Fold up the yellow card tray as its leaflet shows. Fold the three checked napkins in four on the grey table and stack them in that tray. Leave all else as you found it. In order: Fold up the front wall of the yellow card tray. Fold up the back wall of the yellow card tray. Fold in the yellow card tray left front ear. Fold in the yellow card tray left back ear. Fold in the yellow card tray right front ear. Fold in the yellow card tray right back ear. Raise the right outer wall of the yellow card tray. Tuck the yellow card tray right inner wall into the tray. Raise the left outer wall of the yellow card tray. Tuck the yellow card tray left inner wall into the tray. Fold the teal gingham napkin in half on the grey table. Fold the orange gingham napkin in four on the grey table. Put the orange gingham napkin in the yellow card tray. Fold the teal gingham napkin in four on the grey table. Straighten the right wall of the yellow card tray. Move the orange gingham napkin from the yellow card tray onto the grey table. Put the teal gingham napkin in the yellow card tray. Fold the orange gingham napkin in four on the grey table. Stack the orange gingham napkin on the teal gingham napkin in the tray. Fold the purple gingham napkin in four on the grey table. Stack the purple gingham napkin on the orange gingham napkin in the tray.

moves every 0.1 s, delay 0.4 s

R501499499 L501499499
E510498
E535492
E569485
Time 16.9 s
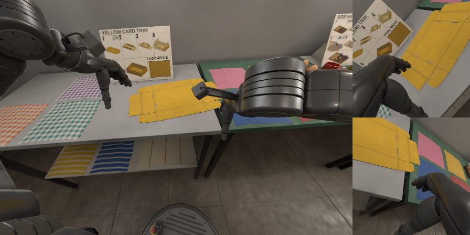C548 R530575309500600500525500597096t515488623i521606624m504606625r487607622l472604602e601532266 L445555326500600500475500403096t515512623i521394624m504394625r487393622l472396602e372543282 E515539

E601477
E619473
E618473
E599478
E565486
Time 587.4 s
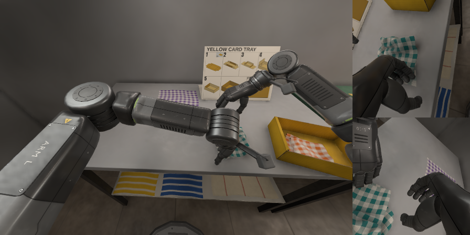C543 R549581339500600500401500513039t515520624i521574626m504574625r488574622l472576609e607557276 L536602301487599490425483436038t515480625i521427626m504427625r487426621l472424609e445544304 E502534

R492504492500496500500 L503493502504510498500
R492505492500496500500 L504496503505512498500
R492505491500497500500 L504497503505512497500
R493506491500497500500 L505497502505512497500
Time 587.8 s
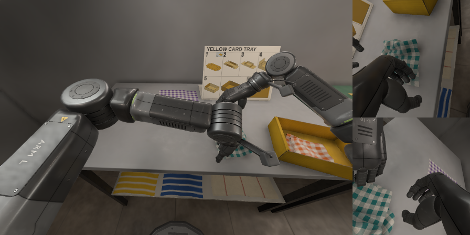C543 R547583338501600500400501510031t515525624i521570625m504572625r488572622l472575609e607558276 L536597301486599491423484439036t515479625i521427626m504428625r487427621l472425609e445541303 E502534

R494506491500497500500 L504497501504512497500
R494506491500497500500 L504497501505512498500
R495506491500498500500 L504497502505512498500
R495507491500498500500 L504497502505512498500
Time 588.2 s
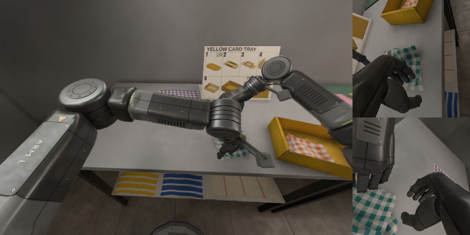C543 R544585335501600500400501504034t515523624i521572625m504572625r488572622l472575609e607559275 L538596302488599499414489450036t515479625i521427626m504428625r487427621l472425609e444542303 E502534

R496507491500497500500 L504497502504512497500e496502501
R496508492500497500500e503501497 L504497502505512497500e497501500
R496509493500498500500 L504497502505512497500
R497509495500499500500 L504496502505511497500
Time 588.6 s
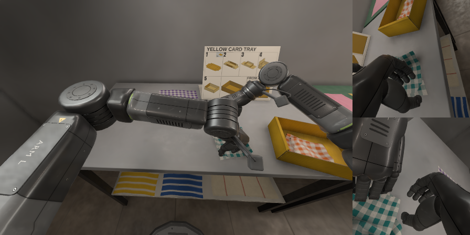C543 R542588332501600500400501501034t515523624i521572625m504572625r488572622l472575609e608561274 L540595303492599507406495465036t515479625i521427626m504428625r487427621l472425609e443543304 E502534

R498511496 L503498502504511498500
R499510498 L503501502504510498500
R499509499 L502506501503508498500
R499507499 L501510500502505499500
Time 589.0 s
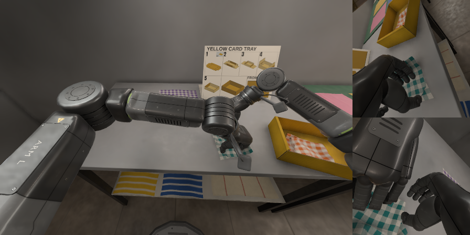C543 R541591329501600500400501498034t515523624i521572625m504572625r488572622l472575609e609562273 L542594305497599514402500479036t515479625i521427626m504428625r487427621l472425609e441543304 E502534

R499505499 L499511499
R499502499 L499507498
L499503498
hold
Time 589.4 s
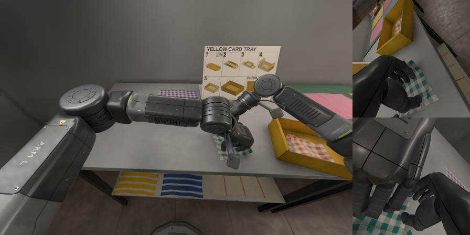C543 R541596328500600500400500497034t515523624i521572625m504572625r488572622l472575609e609564272 L544595306503598520400504495036t515479625i521427626m504428625r487427621l472425609e440546304 E502534

hold
hold
R499502499 L499501500
R500507499 L500506500500500499500
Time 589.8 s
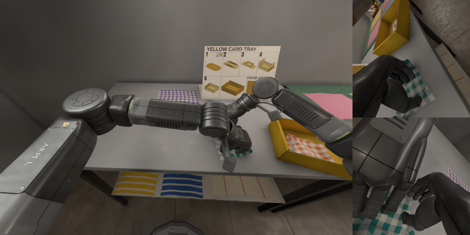C543 R541598328500600500400500497034t515523624i521572625m504572625r488572622l472575609e609565272 L544598306503598520400504497036t515479625i521427626m504428625r487427621l472425609e440548304 E502534

R500511499 L500510500
R500512499 L499511500501500499500
R500511499 L499509500
R500507499 L499506499
R500503499 L499503499
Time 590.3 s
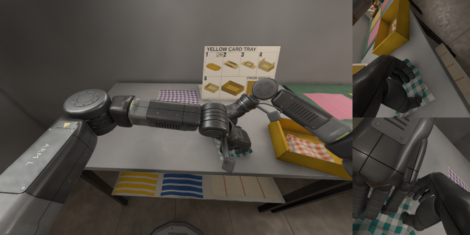C543 R541599328500600500400500497034t515523624i521572625m504572625r488572622l472575609e609565272 L544599306503598520400504497036t515479625i521427626m504428625r487427621l472425609e440549304 E502534

Rt500499501 L499503500
hold
L499502500
Li499500500
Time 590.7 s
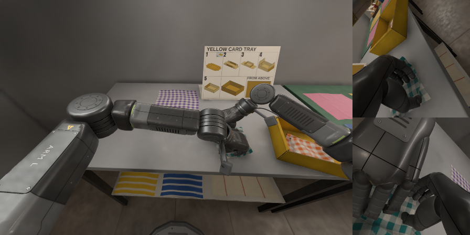C543 R541603328500600500400500497034t515523624i521572625m504572625r488572622l472575609e610567271 L544603307504598521400505497036t515479624i521427626m504428625r487427621l472425609e440552304 E502534

Rt501498500 Lt501500500
hold
Rt501497500 L499501500t502500500i500501500
hold
Rt500497501
hold
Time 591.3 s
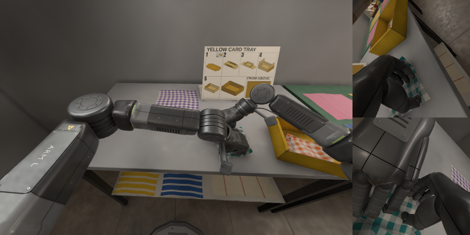C543 R541603329501600500400501497034t515523624i521572625m504572625r488572622l472575609e610567272 L544603307504598521400505497036t514479624i521427625m504428625r487427621l472425609e441552305 E502534

Rt500500501i500497500m500498500r500497500l500497500 Lt501498500i500503500m500503500r500502500l500502500
R500502499t500503500i500495500m500496500r500494500l500495500 Lt500496500i500505500m500505500r500504500l500504500
Rt500504500i500495500m500496500l500495500 L499502500i500505500m500505500r500504500l501505500
Rt500504500i500495500m500496500r500494500l500495500 Lt500495500i500506500m500505500r500504500l501505500
R499501499t500504500i500495500m500496500r500494500l500495500 Lt501495500i500506500m500505500r500504500l500505500
Rt500505500i500495500m500496500r500494500l500495500 L499501500i500506500m500505500r500504500l500505500
Rt500505500i500495500m500496500r500494500l500495500 Lt501495500i500506500m500505500r500504500l500505500
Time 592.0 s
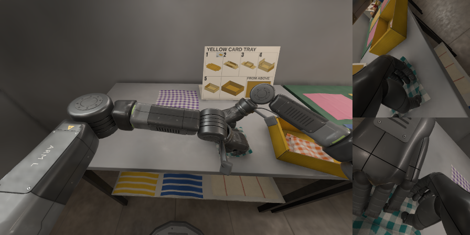C543 R541603329501600500400501497030t515524624i521568625m504569625r488568622l472571609e610567272 L544603307504598521400505497032t514478624i521431626m504431625r487430621l472428609e441552305 E502534

Rt500505500i500495500m500496500r500494500l501495500 L499502499t501495500i501506500m500505500r500504500l500506500
Rt500505500i500494500m500496500r500494500l501495500 Lt501495500i501506500m500505500r500504500l500506500
R499502499t500505500i500494500m500495500r500494499l500495500 L498502499t500495500i500507500m500505500r500504500l500506500
Rt500506500i500494500m500495500r500494499l500495500 Lt500495500i500506500m500505500r500504500l500506500
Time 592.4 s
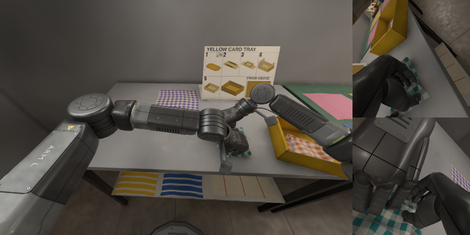C543 R542603328501600500400501497022t515527624i521562626m504565625r488561622l472565609e610567272 L545603307504598521400505497021t514474624i520438626m504438625r487435621l472434610e440552305 E502534

Rt500506499i500494499m500495500r500494500l500495500 Lt500495500i500507499m500506500r500504500l500506500
Rt501507499i500493499m500495500l500495500 Lt500495500i500507499m500506500r500504500l500506500
R499502499t501508499m500495500r500496500l500495500 Lt500495500i500506499m500506500r500504500l500506500
Rt501502499i500493498m500495500l500495500 Lt500494500i500501500m500506500r500504500
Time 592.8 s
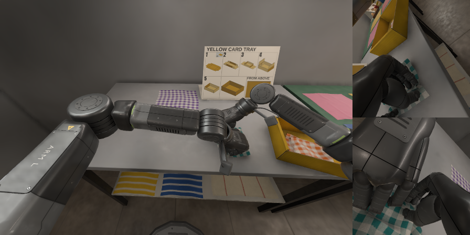C543 R541603329501600500400501497012t515531625i521556626m504559625r488554622l472559609e610567272 L545603307505598521400506497009t515468624i521445626m504444626r487440621l472442610e440552305 E502534

Rt501501500m500495500l500496500 Lt500492499r500504500l501503499
Rm500494500 Lt502483494i499510496m501506496r500508500
Rt501503500i499499500m500499500 Lt504469487i498519492m502510494
Rt502518494i498492497m501497497 Lt506459478i497525488m502514492
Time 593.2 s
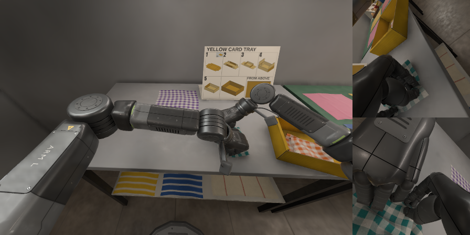C543 R541603329500600500400500497003t514535625i522552626m504554625r488548622l472552609e610567272 L545603307505598521400506497001t515465625i521449626m503449626r487445621l472449610e440552305 E502534

Rt504531487i498484493m501493495
Rt505539480i497479489m501489494 Lm500514492
hold
R500501500i499478489
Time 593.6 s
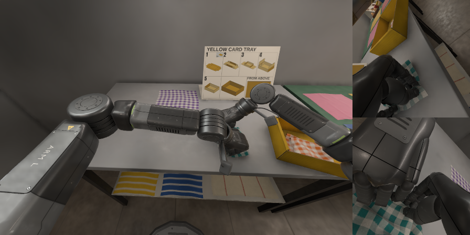C543 R541603328500600500400500497001t515534625i521550625m504550626r488547622l472549609e610567272 L545603307505598521400505497000t515464625i521449626m505450627r487452621l473451609e440552305 E502534

hold
R499502499
hold
Rt506537481
hold
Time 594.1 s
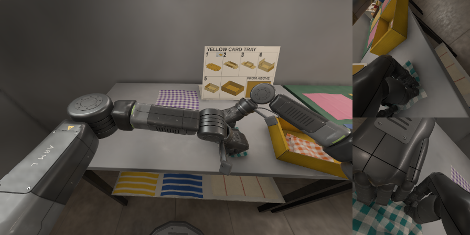C543 R541603328500600500400500497000t515537624i522550626m505550625r488547622l472549609e610567272 L545603307505598521400505497000t515463625i521450626m504450627r487453621l473451609e440552305 E502534

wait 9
R499496499 L498497498499499501500
R498490500500500499500 L497490498499499502500
R494482500500500498500 L494481498500500502500
R490475500500500498500m500489494 L491475498500501502500t504466484i497520491m501512494
R486471501500500498500 L486472500t503473489i498515493m500510495
R484471502 L483471501t502478492i498513495m500508496
R483472503500501499500i497476488 L482472502500500499500
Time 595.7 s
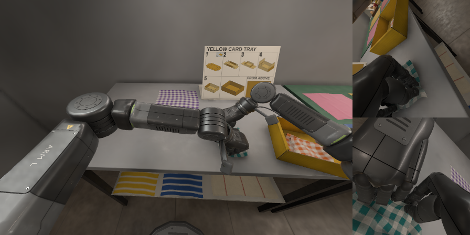C543 R541601328501600500400501497000t515539624i521551626m505550625r488547622l472549609e609567272 L544601307503598521400504496000t515463625i521450626m504450627r487453621l473451609e440551304 E502534

R483471503500501499500 L482472502500501498500t503477492
R482471503500501498500 L482472502
R481472503 L481472502500501499500e482488497
R480474503e484483514 L480473503e481487496
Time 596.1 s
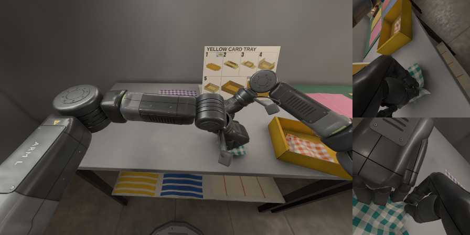C543 R537591329503600500400503497000t515540624i521551626m505550625r488547622l472549609e606562276 L539591307502598521400502497000t514464625i521451625m503450627r487453621l473451609e436545304 E502534

R479475503 L479475503e480488495
R477475503 L477475503
R476478503 L475477503
R475479504500501499500 L475478503
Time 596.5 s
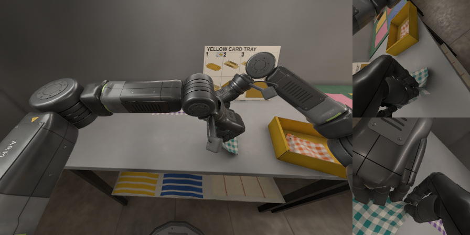C543 R530580330505600500400505498000t515540624i522551626m505550625r488547622l472549609e600557282 L532580308504598521400504498000t514464625i521450625m505450627r487453621l473451609e429540303 E502534

R475478504 L475478504500501499500
R475478504 L475478503
R476478504 L475478503
R475478504 L475478503
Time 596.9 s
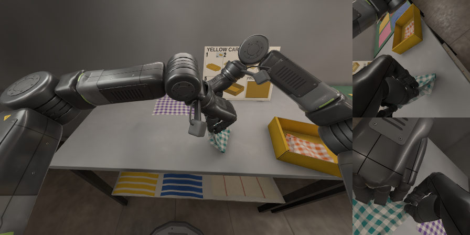C543 R521571332505600500400505498000t515540624i522551626m505550625r488547622l472549609e594551287 L524571310504598521400505498000t514464625i521450626m505450627r487453621l473451609e421537301 E502534

R476478503501501500500 L475478503
R476479503 L475479503499500501500
R475478504501501501500 L475479503
R475479504500501502500 L475480503500501502500e487492492
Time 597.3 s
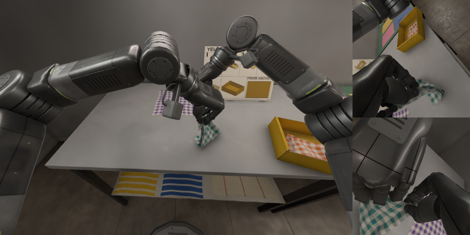C543 R513564334506600499400506499000t515540624i522551626m505550625r488547622l472549609e585545291 L515564312505598521400506499000t514464625i521450626m505450627r487453621l473451609e413535298 E502534

R475480503500501503500e478486504 L475480503500501503500
R477482502500501503500 L476481502500501503500t503473490i499515494m500509495
R479482502501501503500 L478482501500501503500t503477492i499513495m500508496
R483487501 L482487501
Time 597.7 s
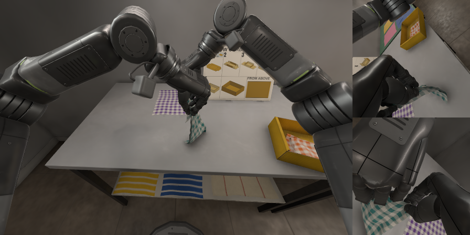C543 R502554336506600500400506500000t515540624i522551626m505550625r488547622l472549609e575540295 L504554314505598520400505499000t514464625i521450626m505450627r487453621l473451609e406534295 E502534

R487490501500500502500 L487490501500501502500
R493494500 L494494500
hold
R501499499
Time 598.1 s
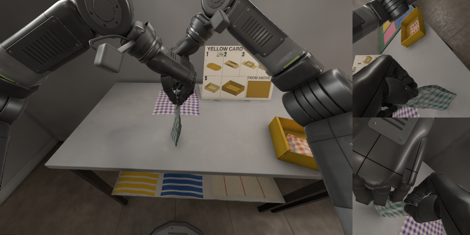C543 R493547337502600500400502501000t515540624i522551626m505550625r488547622l472549609e567534296 L494547315502598521400502501000t513464625i517450625m504450627r487453621l473451609e401530292 E502534

hold
hold
hold
R501499499
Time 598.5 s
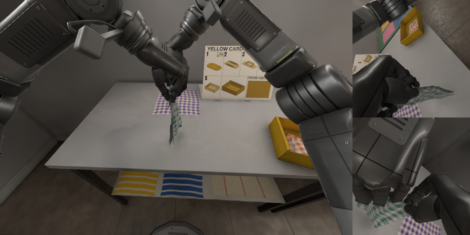C543 R489544337500600499400500501000t515540624i522551626m505550625r488547622l472549609e564533296 L491544315500598520400500502000t514464626i523451625m504450627r487453621l473451609e400529291 E502534

R502499499 L502500499
R503499499
hold
hold
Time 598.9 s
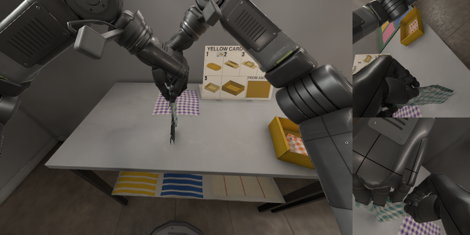C543 R489544337500600499400500501000t515540624i522551626m505550625r488547622l472549609e564533296 L491544315500598520400500502000t514464626i523451625m504450627r487453621l473451609e400529291 E502534

R500499499
hold
hold
hold
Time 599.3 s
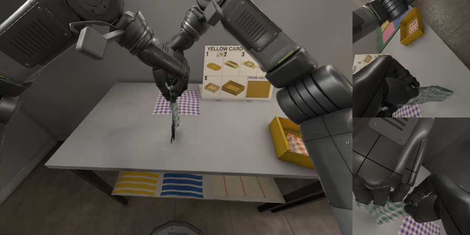C543 R489544337500600499400500501000t515540624i522551626m505550625r488547622l472549609e564533296 L491544315500598520400500502000t514464626i523451625m504450627r487453621l473451609e400529291 E502534

hold
hold
hold
hold
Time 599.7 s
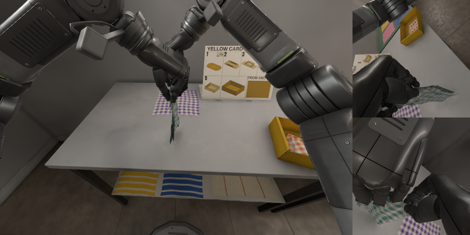C543 R489544337500600499400500501000t515540624i522551626m505550625r488547622l472549609e564533296 L491544315500598520400500502000t514464626i523451625m504450627r487453621l473451609e400529291 E502534

hold
hold
hold
hold
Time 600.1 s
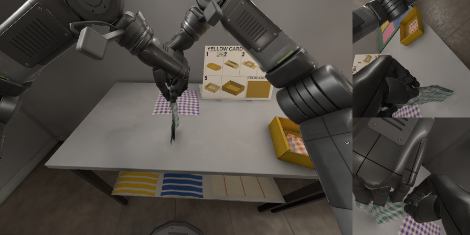C543 R489544337500600499400500501000t515540624i522551626m505550625r488547622l472549609e564533296 L491544315500598520400500502000t514464626i523451625m504450627r487453621l473451609e400529291 E502534

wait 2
R503503499 L503502498
R506507499 L506506498
R510511499 L509511498
R513513499 L512513498
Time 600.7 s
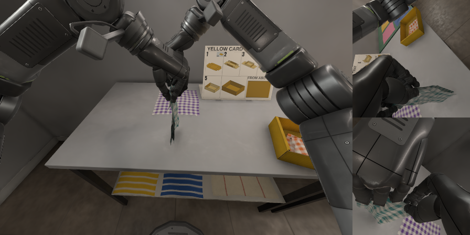C543 R489544337500600499400500501000t515540624i522551626m505550625r488547622l472549609e564533296 L491544315500598520400500502000t514464626i523451625m504450627r487453621l473451609e400529291 E502534

R516514499 L516514498500500501500
R518513499500500501500 L518514498t503473489i496513494m501509495
R520512498500500502500 L520513498500500502500t504470487i496515493m501510494
R521512498500500502500e523511494 L521512498t505466485i498518492m501511494
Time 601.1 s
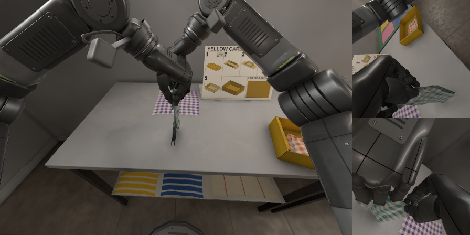C543 R492548337500600499400500501000t515540624i522551626m505550625r488547622l472549609e566535296 L494547315500598520400500502000t514464626i523451625m504450627r487453621l473451609e401530292 E502534

R521511498500500502500 L521511498500500502500t507464482i500521490m501512493
R521511498500500502500 L520511498t506460480i498522489m501513493e517498506
R520512498500500502500 L520512498500500502500t507459478i497523488m501514492
R520513499500500502500 L520513498i497523488m503512493
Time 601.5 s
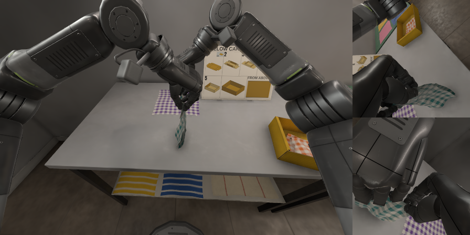C543 R499553337499600500400499502000t515540624i522551626m505550625r488547622l472549609e573540295 L501553315498598520400498502000t513463625i520450626m504450627r487453621l473451609e405532294 E502534

R520513499 L520513498501500502500m503512493
R519512499500500502500 L519513498
R519512499 L519512497500500501500
R519513499 L518513497500500501500
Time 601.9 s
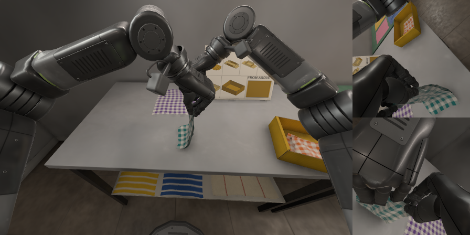C543 R507558337496600500400496502000t515540624i522551626m505550625r488547622l472549609e582544292 L509558315496598520400495502000t514462625i522450626m503451626r487453621l473451609e412531297 E502534

R518514499500500501500 L518514497500500501500
R518514499 L518515497500500501500
R517514499501500501500 L518515498
R517514499501500501500 L517514498500500501500e517503503
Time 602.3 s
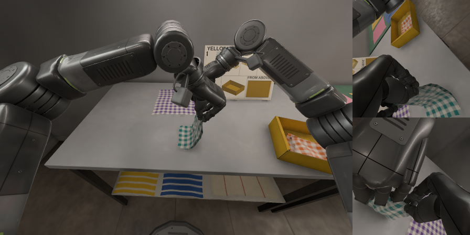C543 R514564336494600500400494502000t515540624i522551626m505550625r488547622l472549609e589549290 L516564315494598521400493502000t515462625i522450626m505451627r487453621l473451609e419532299 E502534

R517514499 L517514498e516501502
R518514499 L517514497e517502502
R518515500 L517515497e517507503
R517514500 L517515498
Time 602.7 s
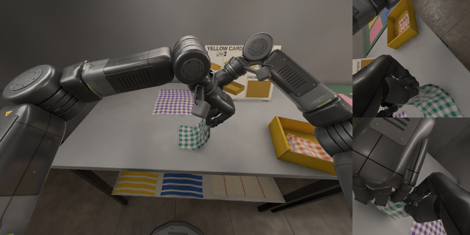C543 R522570336492600500400492502000t515540624i522551626m505550625r488547622l472549609e594554286 L524570314492598521400492502000t515462625i522450626m505451627r487453621l473451609e426534301 E502534

R516513500500500500500 L516514498
R514511499 L514512498
R511510499 L511510497
R508507499 L508507497
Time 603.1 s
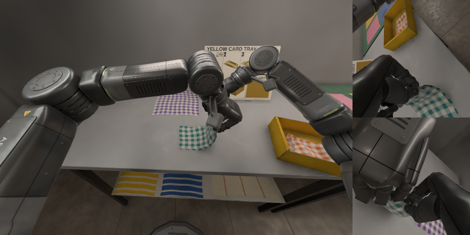C543 R529577336492600500400492502000t515540624i522551626m505550625r488547622l472549609e599558282 L531577314491597521400491502000t515462625i522450626m505451627r487453621l473451609e433535302 E502534

R504503500e503499497 L504503498
hold
hold
hold
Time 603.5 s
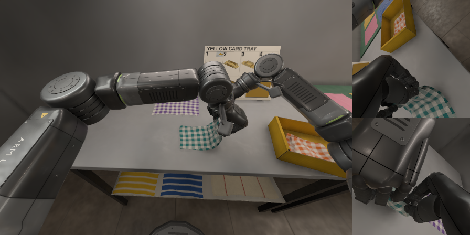C543 R534582336492600500400492502000t515540624i522551626m505550625r488547622l472549609e603561279 L536582314492597521400491502000t515462625i522450626m505451627r487453621l473451609e438538303 E502534

R495498501500500501500 L495498499
R490498501 L491498499500500501500
R485499501500500502500 L485498500500500502500
R481499501 L481499501500500502500
R479499502500500502500 L479499501500500502500
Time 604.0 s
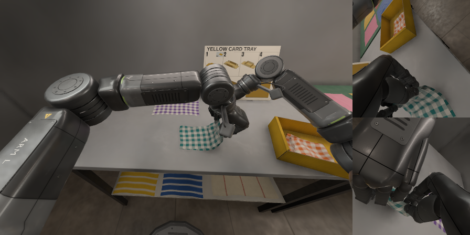C543 R536582336492600500400492502000t515540624i522551626m505550625r488547622l472549609e604561278 L537582314492598521400491502000t515462625i522450626m505451627r487453621l473451609e440538303 E502534

R477500502501500503500 L478500501500500503500
R477502503501500504500 L478502501500500504500t504466484i497520491m500511494
R478503502501500505500 L478504502500500505500t503473489i497516493m499509495e487496498
R479504503500500505500 L478505502500500505500t504470486i497518492m499511494e487496498
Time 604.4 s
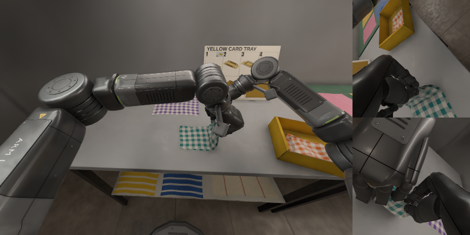C543 R531583336490599500401490502000t515540624i522551626m505550625r488547622l472549609e602562280 L532583315490597521401489502000t515462625i522450626m505451627r487453621l473451609e436538303 E502534

R479506502500500505500 L478505502500500505500t504466484i497519491e487497498
R479508502500500505500 L479508501500499505500t504467485i496518492e489501499
R480509502500500505500 L480508501500500505500t503473489i497515494m499510495e490502499
R482510502500500505500 L482510501500500505500t504470486i498518492m498511494
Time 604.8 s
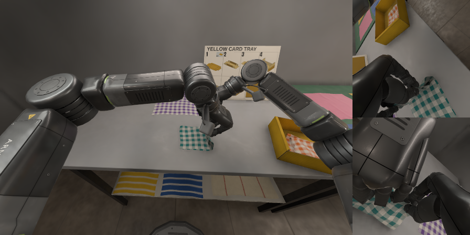C543 R522584337485599500401485502000t515540624i522551626m505550625r488547622l472549609e598564283 L524584316485597521401484502000t515462625i522450625m506450627r487453621l473451609e430538303 E502534

R484510502501500504500 L484510501500500505500t504466484i497519491
R487508501501500503500 L487508500500500504500t505463481i497521490m501512493
R491505500500500503500 L490505499t505470487i498518492m503509495
R495502500 L494503499500500501500t503478492i498513495m503507497
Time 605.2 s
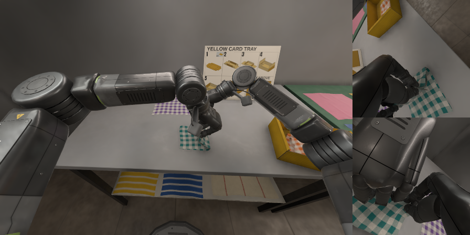C543 R514587338478598500402478502000t515540624i522551626m505550625r488547622l472549609e595567284 L516587317479595521402478501000t515462625i521450625m506450627r487453621l473451609e426537302 E502534

Lt503478491i498514494m503507496
Lt504474489i498516493m502508495
Lt504470486i496517492m501510494
Lt504466484i495517492m500511494
